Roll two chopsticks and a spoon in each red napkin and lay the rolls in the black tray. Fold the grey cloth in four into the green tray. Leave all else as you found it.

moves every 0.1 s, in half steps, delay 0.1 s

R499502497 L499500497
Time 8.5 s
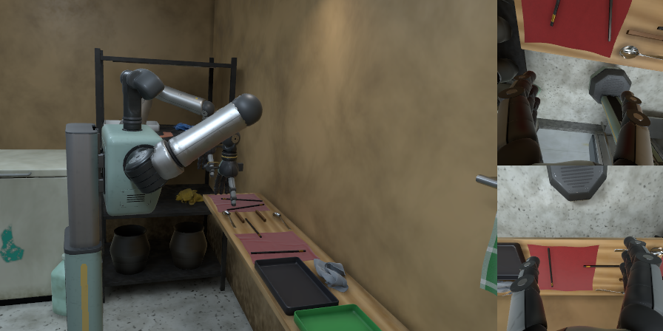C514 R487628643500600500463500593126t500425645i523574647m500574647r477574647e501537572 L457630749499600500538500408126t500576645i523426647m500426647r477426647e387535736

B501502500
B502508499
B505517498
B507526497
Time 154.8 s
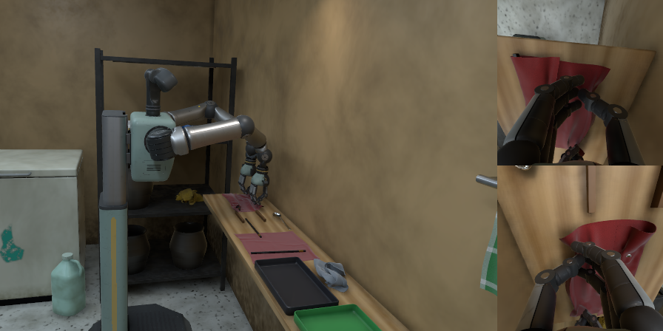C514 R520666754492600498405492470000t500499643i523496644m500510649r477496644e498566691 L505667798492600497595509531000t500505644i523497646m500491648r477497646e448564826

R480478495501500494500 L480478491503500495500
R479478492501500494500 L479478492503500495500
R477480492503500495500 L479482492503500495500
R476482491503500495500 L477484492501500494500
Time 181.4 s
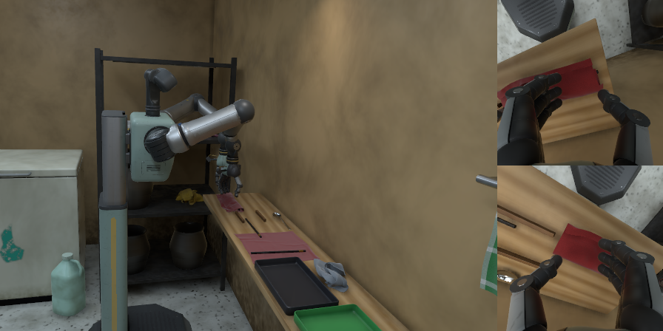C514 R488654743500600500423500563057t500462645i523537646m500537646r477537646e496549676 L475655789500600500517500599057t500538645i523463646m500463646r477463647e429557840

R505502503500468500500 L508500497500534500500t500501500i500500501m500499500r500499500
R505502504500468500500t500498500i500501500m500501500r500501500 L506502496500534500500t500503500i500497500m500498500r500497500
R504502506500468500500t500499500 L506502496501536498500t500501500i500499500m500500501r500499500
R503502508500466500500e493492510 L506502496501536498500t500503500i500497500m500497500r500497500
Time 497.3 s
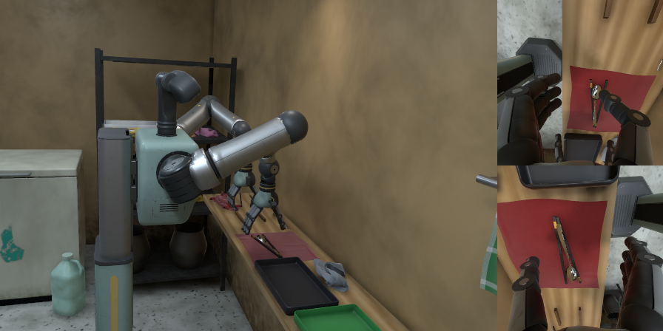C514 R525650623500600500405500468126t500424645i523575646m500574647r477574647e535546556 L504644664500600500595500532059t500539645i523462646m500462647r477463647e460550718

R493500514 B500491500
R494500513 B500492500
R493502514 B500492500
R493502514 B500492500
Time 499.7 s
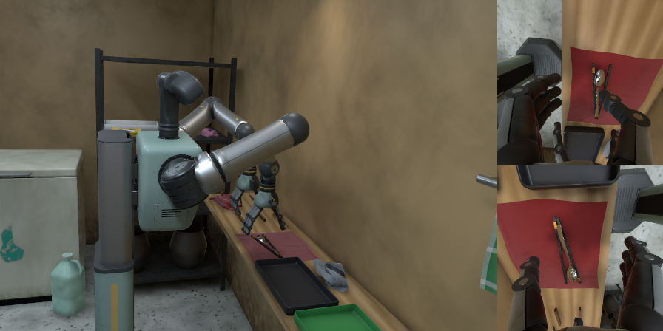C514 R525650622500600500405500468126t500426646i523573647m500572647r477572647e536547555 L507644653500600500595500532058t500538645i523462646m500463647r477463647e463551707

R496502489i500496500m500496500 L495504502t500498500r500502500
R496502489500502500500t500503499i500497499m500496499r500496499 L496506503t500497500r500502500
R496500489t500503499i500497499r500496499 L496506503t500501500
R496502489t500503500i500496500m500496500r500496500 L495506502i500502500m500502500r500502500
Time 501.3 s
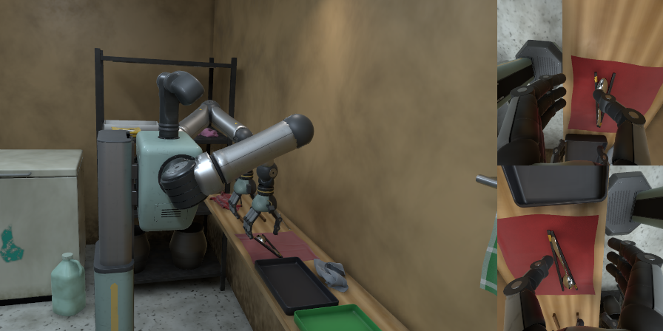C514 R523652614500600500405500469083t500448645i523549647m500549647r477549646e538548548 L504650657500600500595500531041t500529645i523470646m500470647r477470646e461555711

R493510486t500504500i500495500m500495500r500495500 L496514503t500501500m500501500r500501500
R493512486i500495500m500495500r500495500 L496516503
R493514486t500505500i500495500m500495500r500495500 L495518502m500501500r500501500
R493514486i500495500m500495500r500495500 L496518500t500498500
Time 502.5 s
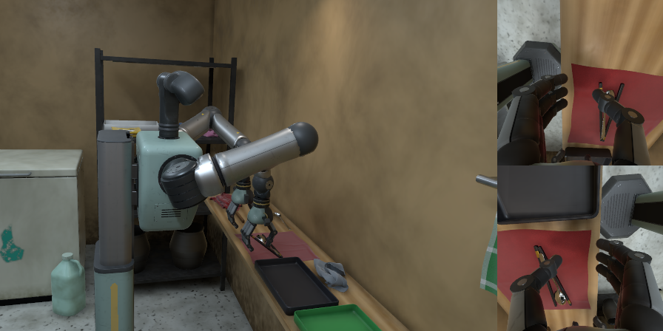C514 R520661607500600500405500469051t500463645i523532647m500532647r477532646e541553546 L502661659500600500595500531038t500529645i523473646m500473647r477473646e462561712

R494520493t500505500i500495500m500495500r500495500 L498520499t500499500m500501500r500501500
R496520494t500505500i500495500m500495500r500495500 L497520496t500498499m500501500
R497518496t500505500m500497500r500497500 L498520499t500495499i500502500m500503500r500502500
R497520496t500505500e499502506 L498522499t500500501i500499500m500500501r500499500
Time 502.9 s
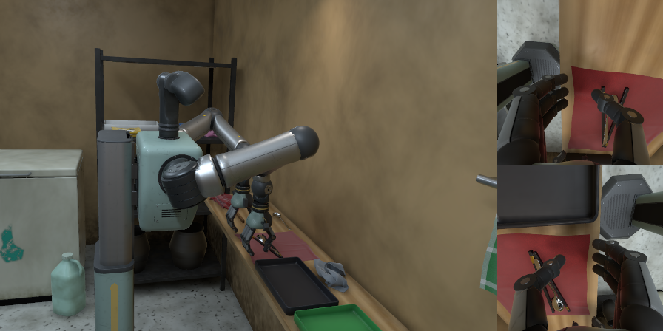C514 R519665606500600500405500469039t500469645i523526647m500526647r477526646e542556546 L502666659500600500595500531034t500526644i523473646m500475646r477474646e463563712

R496522498t500504499i500498500m500498500r500498500e500506509 L498522499t500501500i500501500m500499500r500500501
R498522499t500501500i500499500m500499500r500499500 L499520497m500499500
R499520497t500502500i500501500 L497520496t500501500r500501500
R499516497t500501500i500501500m500501500r500501500 L498516499
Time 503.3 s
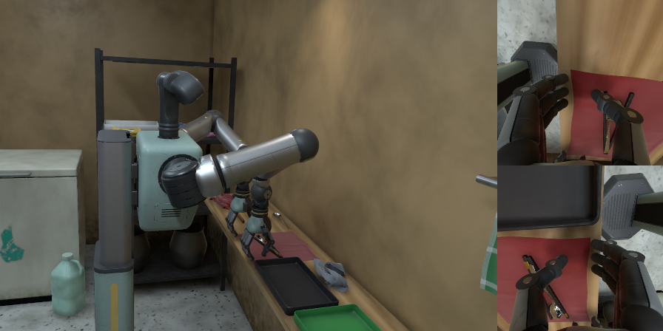C514 R519670606500600500405500469035t500472645i523525647m500525647r477525646e543558548 L502671659500600500595500531035t500527645i523474646m500474647r477474647e465566712

R498514499 L498512499
R498512499 L499512497
R499508497 L499510497
R499504497
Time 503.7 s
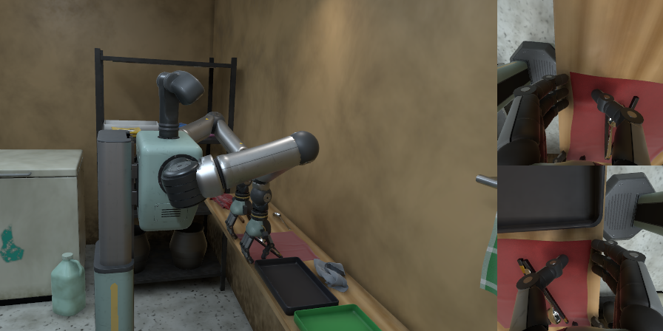C514 R519672606500600500405500469035t500473645i523526647m500526647r477526646e543559549 L502673659500600500595500531035t500527645i523474646m500474647r477475647e465567712

R499504497
hold
Lr500499500
hold
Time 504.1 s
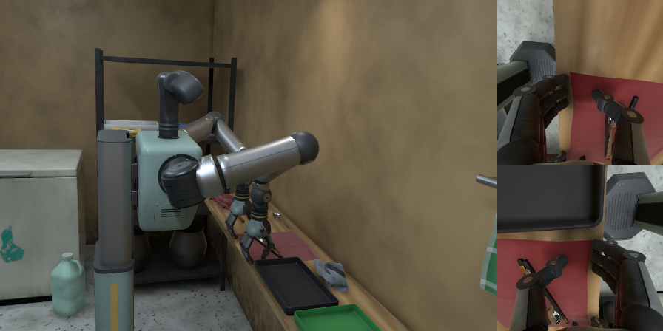C514 R519672606500600500405500469035t500473645i523526647m500526647r477526646e543560549 L502673659500600500595500531035t500527645i523474646m500474646r477475646e465567712

hold
R501504498t500501500i500498500m500498500r500499500 Lt500499500i500501500m500501500r500501500
R503504499t500502500i500499500m500499500 L503504499t500496500i500504500m500504500r500504500
R504504500t500505499i500497499m500497499r500498499 L504504500
R504504500t500506498i500497499m500497499r500497499 L504504500t500496500i500504500m500505500r500505500
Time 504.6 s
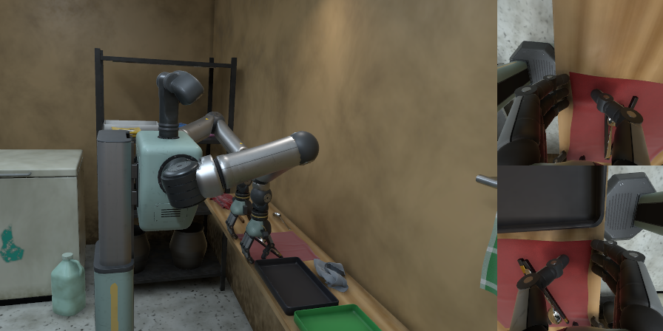C514 R519672606500600500405500469033t500474645i523525647m500525646r477525646e543560549 L502673659500600500595500531032t500525645i523476646m500476646r477477646e465567712

R504504500t500508498i500495499m500496499r500495499 L504504500t500496500i500504500m500505500r500504500
R504502500t500507498m500496499 L504504500i500501500m500501500r500501500
R504502500t500506499i500496500r500496500 L506504501t500494498i500503499m500503499r500503499
R504502500t500505499i500497500m500496500r500497500 L506504501t500491497i500504499m500505499r500505499
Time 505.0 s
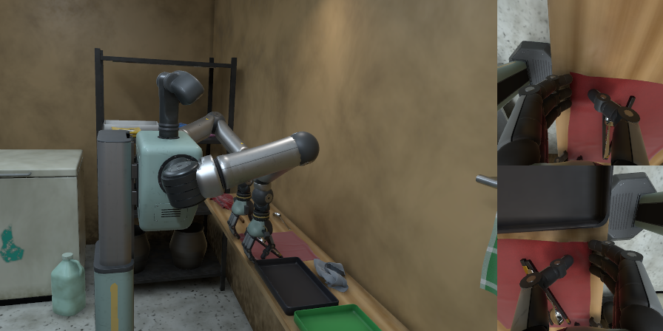C514 R521672607500600500405500469020t500482642i523520645m500520645r477520645e543560549 L504673659500600500595500531023t500520644i523480646m500479646r477480646e466567712

R506502501i500497500r500497500 L506504501i500504499
R506502501t500501500 L504504500i500503500
R504502500t500502500i500497500m500497500r500497500 L504502500t500496500i500503500m500503500r500503500
R504502500t500503500i500497500r500497500 L504502500t500497500i500503500
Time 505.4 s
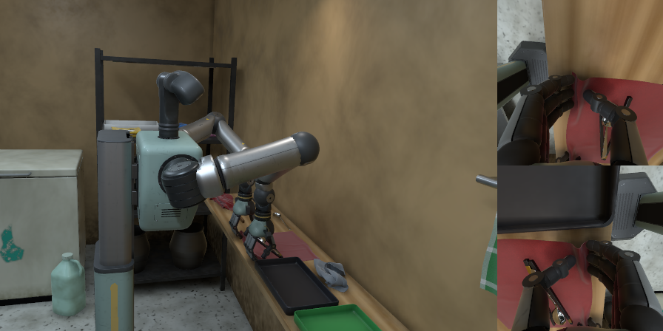C514 R522672607500600500405500469015t500485642i523517645m500517645r477518645e543560548 L505673660500600500595500531012t500513642i523483645m500484645r477485645e466567712

R504502500m500497500 L504502500i500503500m500502500r500502500
R503502499t500503500i500497500r500497500 Lt500497500i500503500m500503500r500503500
Rt500503500m500497500
Rt500503500i500497500r500497500 Lt500497500i500503500m500503500r500503500
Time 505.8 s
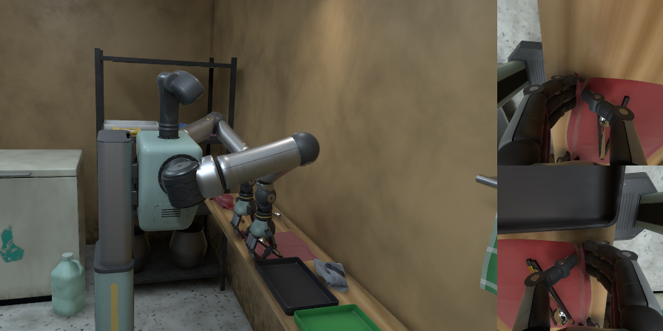C514 R523672607500600500405500469009t500488642i523514645m500514645r477514645e543560548 L506673660500600500595500531006t500510642i523487645m500486645r477487645e467567712

R500502500t500503500i500497500m500497500 L500502500m500503500
Rr500497500 Lt500497500i500503500r500503500
Rt500503500i500497500m500497500 Lt500497499m500503499r500503499
Rt500503499r500497499 Li500503499
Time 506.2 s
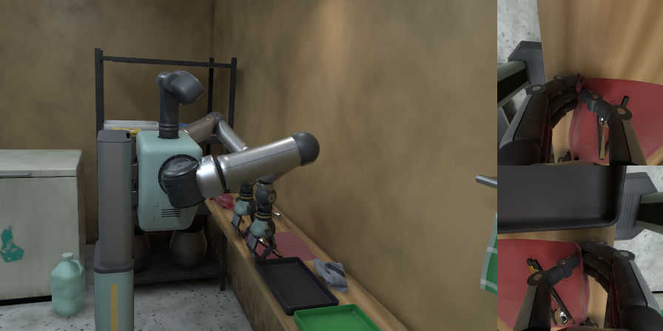C514 R523672607500600500405500469003t500491642i523511645m500511645r477511645e543560548 L506673660500600500595500531000t500507642i523490645m500489645r477491645e467567712

Ri500497499m500497499 Lt500497499m500503499r500502499
Rt500503499m500497499r500497499 Li500502500m500503500
Rr500498500 Lr500501500
Ri500499500 L499502497
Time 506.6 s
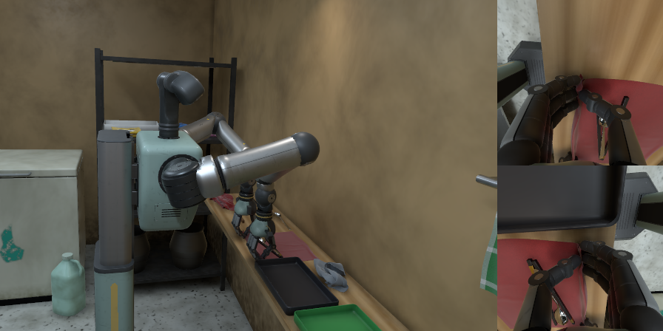C514 R523672607500600500405500469000t500493642i523509645m500510645r477508644e543560548 L506673660500600500595500531000t500507642i523492645m500490646r477492644e467567712

Li500501500r500501500
Ri500499500 Lt500497499m500503499
Rr500499500 Lr500501500
hold
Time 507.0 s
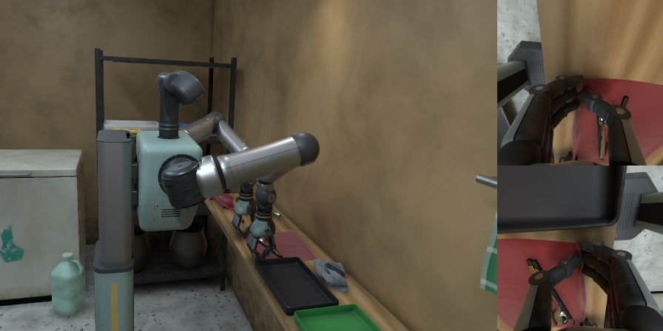C514 R523672607500600500405500469000t500493642i523508645m500510645r477508645e543560548 L506673660500600500595500531000t500507642i523493645m500490646r477493644e467567712

Lm500504499
Rm500497499 Li500501500r500501500
hold
R500502496 Lt500496499
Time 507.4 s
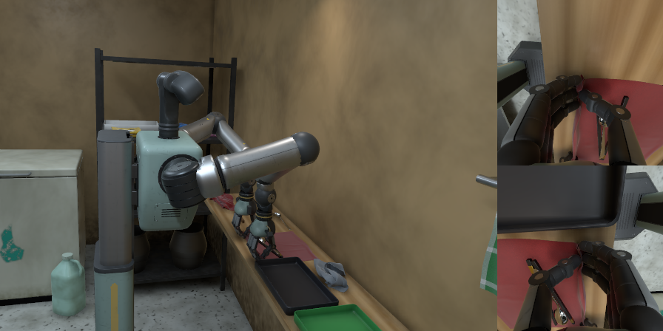C514 R523672607500600500405500469000t500493642i523508645m500510645r477507645e543560548 L506673660500600500595500531000t500507642i523493645m500490646r477494645e467567712

hold
R500502496
Li500501500m500505499r500501500
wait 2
R499498497 L498500499t500496498
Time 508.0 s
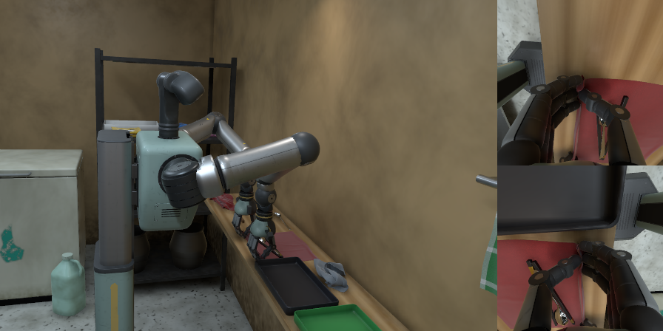C514 R523672607500600500405500469000t500493642i523508645m500510645r477508645e543560548 L506673660500600500595500531000t500507643i523494645m500490646r477495645e467567712

R497492496 L496494498
R496488498 L496490498t500495498r500501500
R496488498 L496488498
R496490498 L496488498
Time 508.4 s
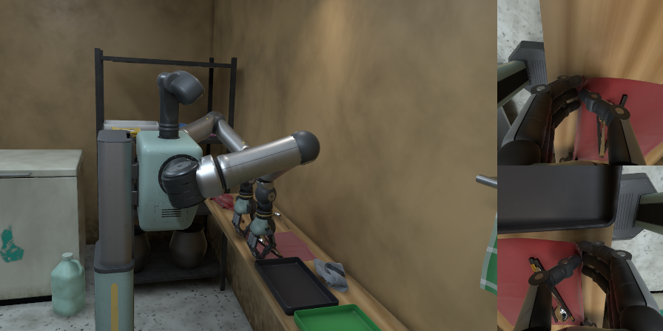C514 R523670607500600500405500469000t500493642i523508645m500510645r477508645e543559547 L506671660500600500595500531000t500506643i523494645m500490646r477495645e466567712

R497492496 L497490496i500501500m500506498
R497496496i500499500
Lr500501500
hold
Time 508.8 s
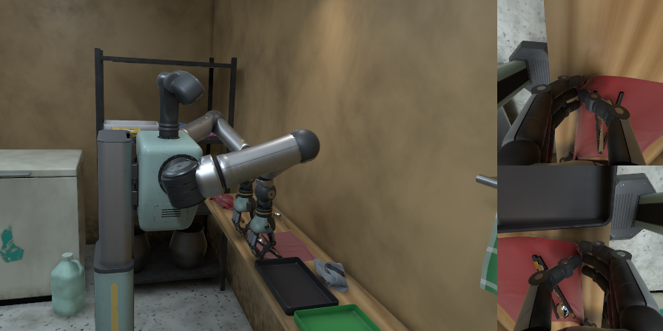C514 R523669607500600500405500469000t500493642i523507645m500510645r477508645e543558547 L505669660500600500595500531000t500506643i523495645m500489647r477495645e465566712

hold
hold
Rt500503499
L497500496
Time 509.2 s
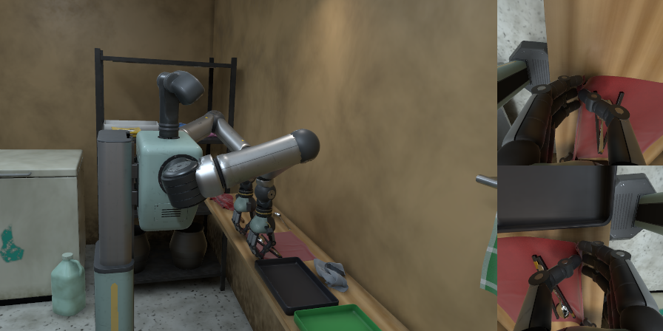C514 R523669607500600500405500469000t500493642i523507645m500510645r477508645e543558547 L505670660500600500595500531000t500506643i523495645m500489647r477495645e465566712

hold
L499502497
hold
hold
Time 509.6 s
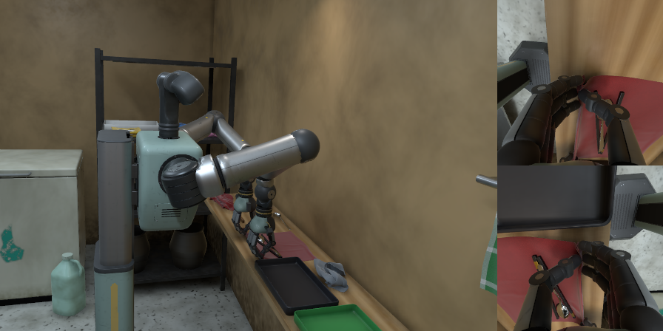C514 R523669607500600500405500469000t500493642i523507645m500510645r477508645e543558547 L505670659500600500595500531000t500506643i523495645m500489647r477495645e466566712

hold
hold
hold
hold
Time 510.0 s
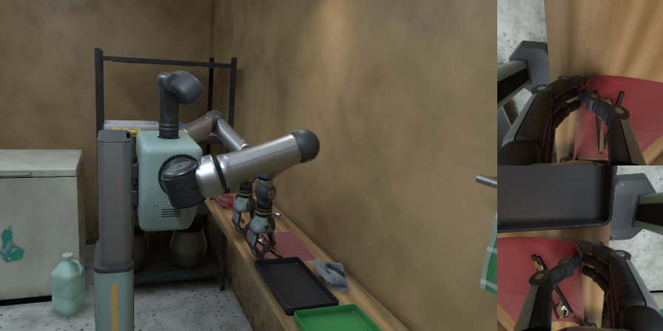C514 R523669607500600500405500469000t500493642i523507645m500510645r477508645e543558547 L505670659500600500595500531000t500506643i523495645m500489647r477495645e466566712

hold
hold
hold
hold
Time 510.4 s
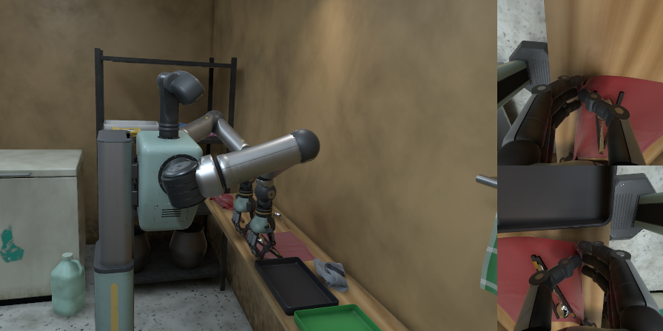C514 R523669607500600500405500469000t500493642i523507645m500510645r477508645e543558547 L505670659500600500595500531000t500506643i523495645m500489647r477495645e466566712

hold
hold
hold
hold
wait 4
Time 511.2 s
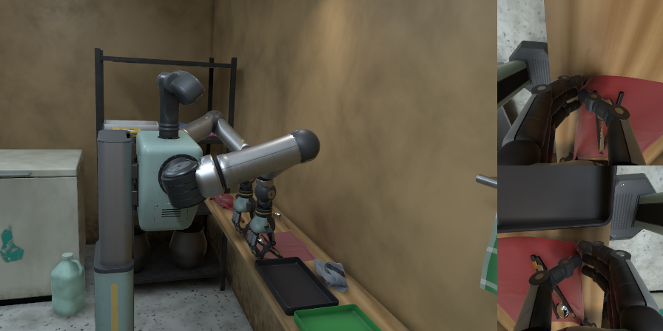C514 R523669607500600500405500469000t500493642i523507645m500510645r477508645e543558547 L505670659500600500595500531000t500506643i523495645m500489647r477495645e466566712

hold
R490500498 L490500498
R481500498 L481500498
R477500498 L476500500
R476502500 L475502501
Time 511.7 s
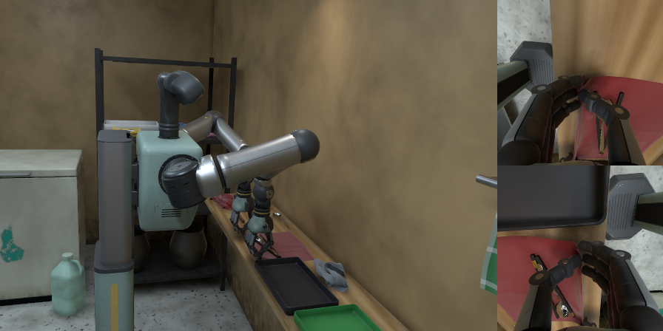C514 R520669607500600500405500469000t500493642i523507645m500510645r477508645e543558547 L503669659500600500595500531000t500506643i523495645m500489647r477495645e464566712

R480502506m500496499 L479502508e481496507
R481502513 L481500513
R481502517 L480500519
R480502519r500499500 L479502521
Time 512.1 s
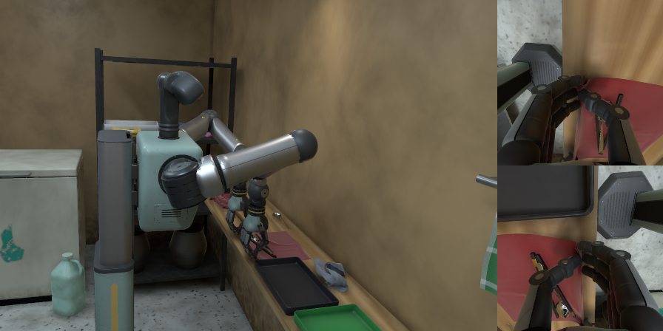C514 R516669609500600500405500469000t500493642i523507645m500510646r477508645e542558550 L498669662500600500595500531000t500506643i523495645m500489647r477495645e460566714

R485500517e490494522 L483502518
R490500513t500503499 L490500513
R501496507499500506500 L500498509499500506500
R510492502497500512500 L509494504497500512500
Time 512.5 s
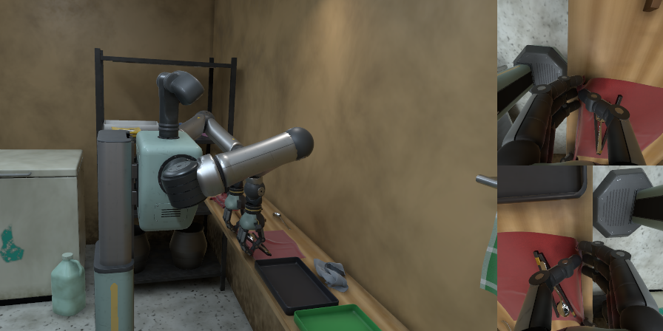C514 R513668613498600499405498469000t500493642i523507645m500510646r477507645e540558555 L496669666498600499595502531000t500506643i523495645m500489647r477495645e454567717

R521490503495500515500 L518492504495500515500
R524490505495500520500 L522492506495500520500
R526492506493500523500 L522494506494500522500
R528494507492500523500 L522496506493500523500
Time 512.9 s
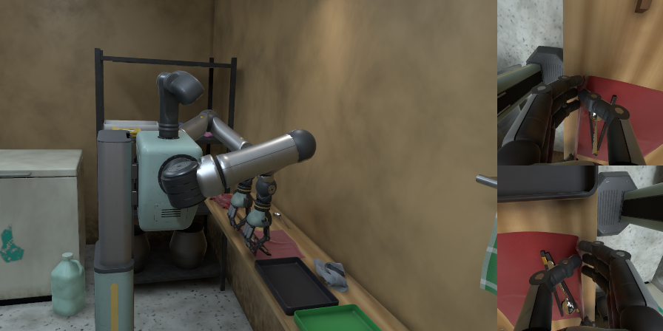C514 R518666614484599495406483470000t500493642i523507645m500510646r477507645e542559552 L500667667484599495594517530000t500506643i523495645m500489647r477495645e461565714

R527496508492500521500i500499500 L522500506492500521500
R527500508492500521500 L522502506492500521500
R526504506493500519500 L522502506495500520500
R526504506496500518500 L520502505496500518500
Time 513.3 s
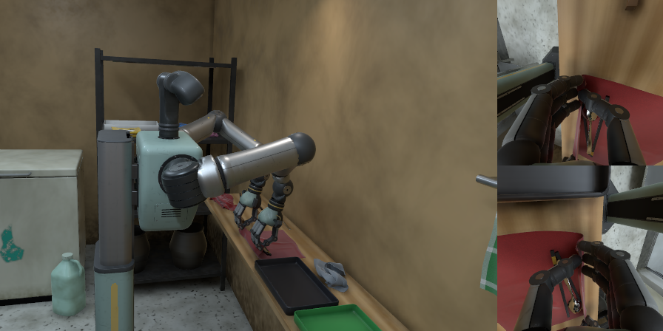C514 R524665616468594489410467471000t500493642i523506645m500510646r477507645e541562556 L505667669468594490590533529000t500506643i523495645m500489647r477495645e471565709

R522506504495500515500 L516504503495500515500
R518506504497500512500 L514504504497500512500
R508506502497500505500 L505502503499500506500
R504502497
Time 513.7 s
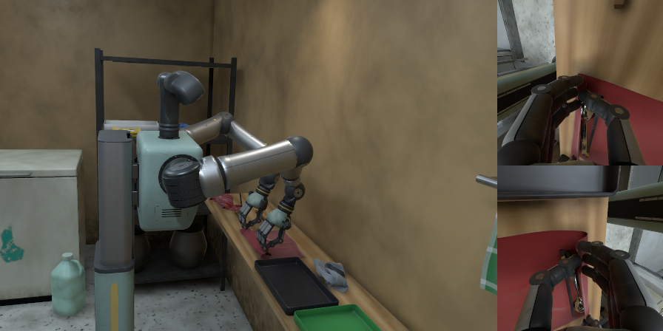C514 R528666618460591487414458472000t500493642i523506645m500510646r477507645e540565559 L508668670460591487586542528000t500506643i523495645m500489647r477495645e476566705

R500500496500500500500
hold
R499502497
hold
L500502500
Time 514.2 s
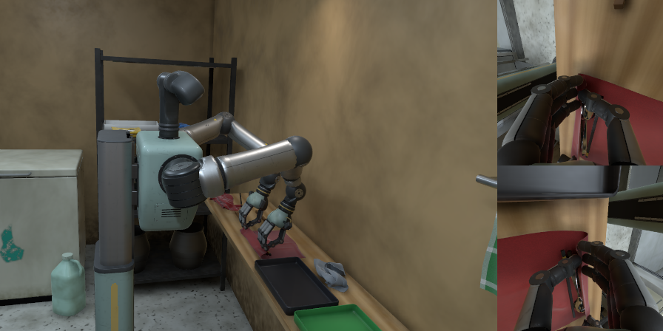C514 R528666617460591487414458472000t500493642i523506645m500510646r477507645e540565560 L508667670460591487586542528000t500506643i523495645m500490647r477495645e477566705

R503504499 L503502499
R511506501 L506502501
R514506502 L512502503e511494490
R514506502 L514502504
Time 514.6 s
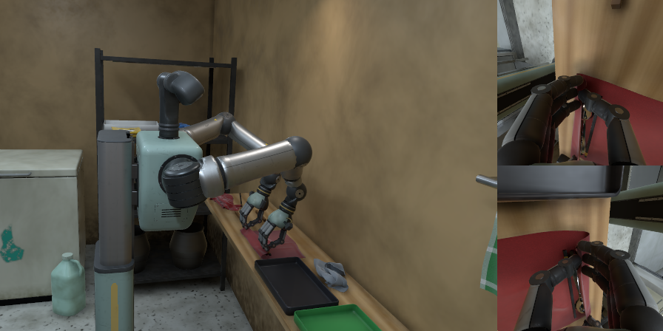C514 R529667618460591487414458472000t500493642i523506645m500510646r477507645e540565560 L509668670460591487586542528000t500506643i523495645m500490647r477495645e478566704

R514506502 L512500503
R513504502 L510502502500500500500
R510502502 L508502502t500498499i500499500m500505498r500499500
R506502501501500498500t500503499m500496499 L506500501t500503501i500496501m500502499r500496501
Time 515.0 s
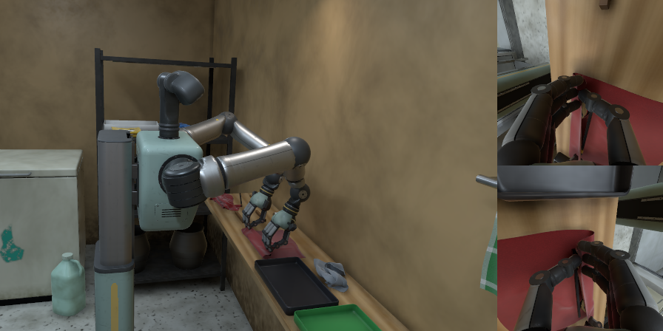C514 R532667619460591487414457472000t500493642i523506645m500510646r477507645e539566563 L512668671460591487586542528000t500506643i523495645m500490647r477495645e480565703

R504500500t500501500i500502501m500497500r500501500 L504500500501500498500t500507502i500493502m500498500r500493501
R504500497502500496500t500496502i500505502m500501500r500503501 L503500499502500496500i500495501m500499500r500495501
R503500499503500495500t500491503i500508502m500504501r500507502 L503498499502500496500t500508502i500494501m500495501r500494501
R503500499503500495500t500493502i500505501m500502500r500504501 L503498499503500495500t500504501i500497500m500498500r500498500
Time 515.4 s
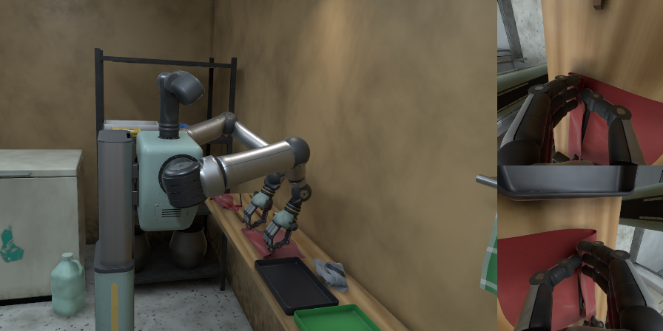C514 R534667619461591487413459472000t500492643i523508645m500510646r477508645e539566563 L513668671461591487587541528005t500511644i523490646m500489646r477490646e480565702

R503500499503500495500t500492501i500506500m500505500r500506500 L503500499501500494500t500505500i500495500m500496500r500495500
R503500499503500495500t500497500i500502500m500501500r500502500 L503500499501500494500t500502500i500498500m500499500r500498500
R502498501501500494500t500495500i500504500m500504500r500504500 L504498500503500493500t500504500i500496500m500496500r500495500
R504498500502500492500t500495500i500505500m500505500r500505500 L506498501503500493500t500505500i500496500m500496500r500496500
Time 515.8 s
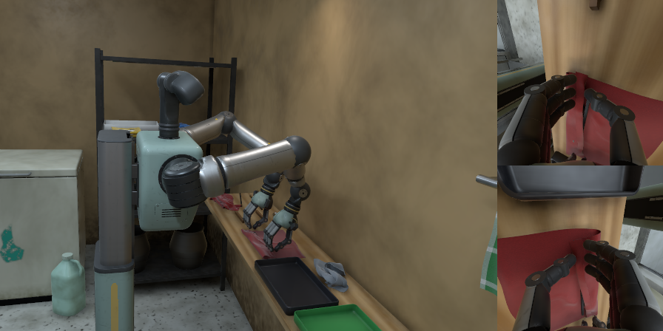C514 R535667620465593489412463471012t500484645i523514646m500514646r477514646e539565561 L514668672465593488588537529013t500516645i523485646m500485647r477485646e479565704

R506500501503500488500 L509498500502500490500t500504500m500496500r500496500
R509500500504500486500 L511498501504500486500
R510496502505500485500 L513496502506500483500
R512494503507500481500t500498500i500502500m500502500r500502500 L514494502507500481500t500502500i500498500m500498500r500498500
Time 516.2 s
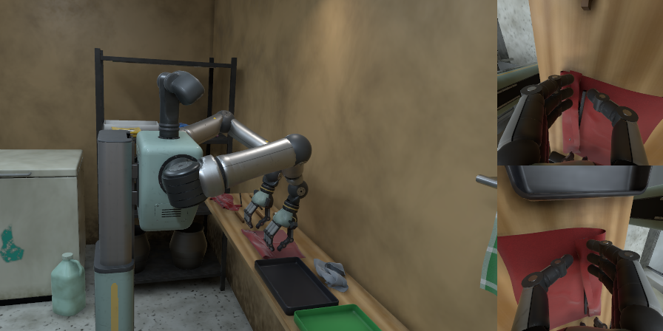C514 R537667620474596491409472471021t500480645i523519646m500519646r477519646e540562560 L517667673473596491591528530021t500520645i523482646m500481647r477481646e475564706

R511488501508500479500 L514488502507500481500
R512480499507500481500t500498500i500502500m500502500r500502500 L515482501506500478500i500498500
R512472497507500481500t500498500 L516472499505500480500t500502500i500498500m500498500r500498500
R511466496507500481500t500498500i500502500m500502500r500502500 L515466501507500481500
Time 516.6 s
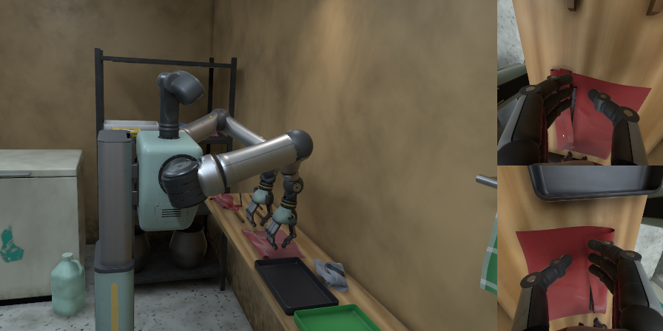C514 R540664621486599495406485470025t500478645i523521646m500520646r477521646e540559557 L520665673486599496594514530024t500522645i523480646m500480647r477480647e471562708

R509468495506500483500t500498500i500502500m500502500e492464485 L513468500506500483500t500503500i500498500m500498500r500498500
R509474495504500486500 L512474499504500486500t500502500i500498500m500498500e484482501
R505484498 L507486499503500493500
R501496498501500498500 L501496498
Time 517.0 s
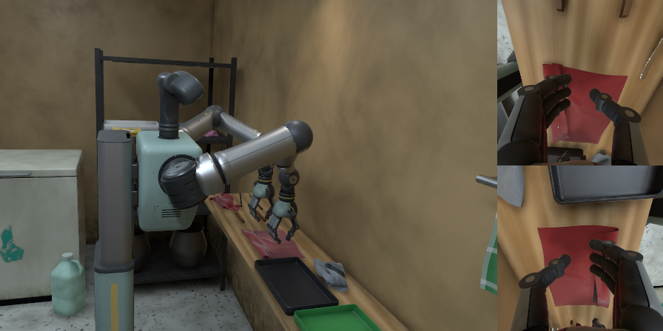C514 R543657621499600499405499469029t500476645i523523646m500522646r477522646e538552553 L524658674499600499595501531029t500524645i523478646m500478647r477478647e466559710

hold
hold
R516508499t500499500i500501500m500501500r500501500 L520508500499500502500t500501500i500499500m500499500r500499500
R535516501498500504500t500498500i500502500m500502500r500502500 L545516503498500504500t500502500r500498500
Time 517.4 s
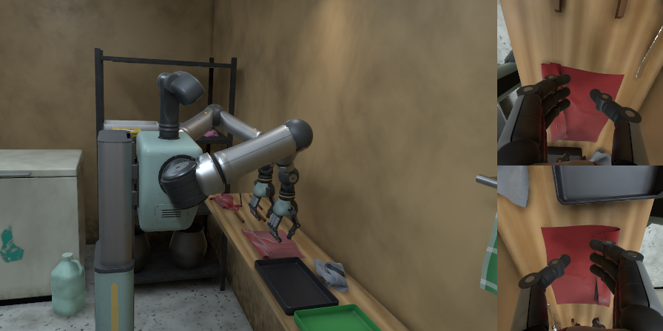C514 R543657621500600500405500469029t500476645i523523646m500523646r477522646e538551553 L524657674500600500595500531030t500524645i523477647m500477647r477477647e466558709

R551524504499500506500 L565522504498500504500i500498500m500499500
R556526504499500506500t500498500m500502500r500502500 L568526506498500504500m500499500
R547526503i500501500 L559526506500500504500t500501500m500498500r500499500
R539526503499500502500 L547526504501500503500t500501500i500499500r500499500
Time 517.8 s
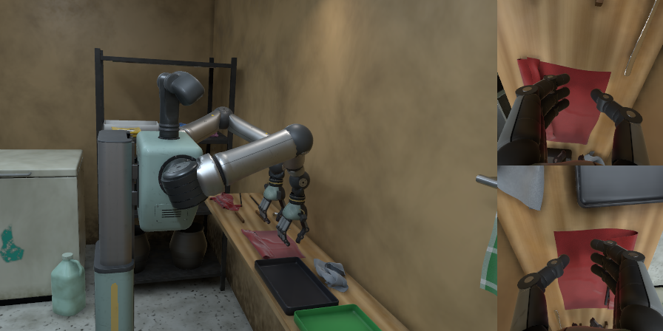C514 R553661622496600499405496469033t500474645i523525646m500525647r477524646e539556556 L537661675497600499595504531033t500526645i523475647m500476647r477476647e476561704

R524528500 L532528502500500500500m500499500
R516530499 L520530500
R510530498 L513528500
R505526498 L507524499
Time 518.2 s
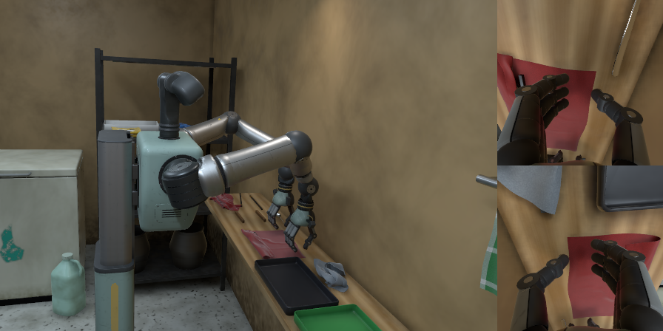C514 R560667622495600498405494469034t500473645i523525646m500525647r477525646e539561559 L545668676495600498595505531035t500527645i523475647m500474647r477475647e484565699

R501520498 L503520499
R498516499 L500516500
R498512499 L498512499
R499508497 L497510496
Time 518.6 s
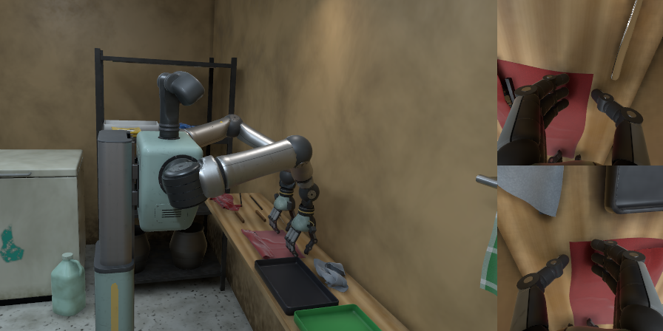C514 R561672623495600498405495469034t500474645i523525646m500525647r477525646e540565560 L546672677495600498595505530035t500527645i523475647m500474647r477475647e486568698

R497508496
hold
Rt500498501 L499506497499500502500
Lt500501500
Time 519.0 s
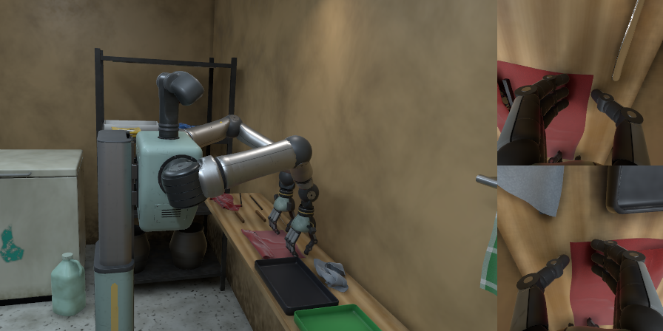C514 R561672623496600499405496469034t500474644i523525646m500525647r477525646e540565560 L546673677496600499595504531035t500527645i523475647m500474647r477475647e486568698

hold
hold
R498508499498500504500 L496506498498500504500
Rt500500501i500499500m500498500r500499500 Lt500500501i500502500m500502500r500502500
R496510498498500504500t500501500m500499500 Lt500499500i500501500r500501500
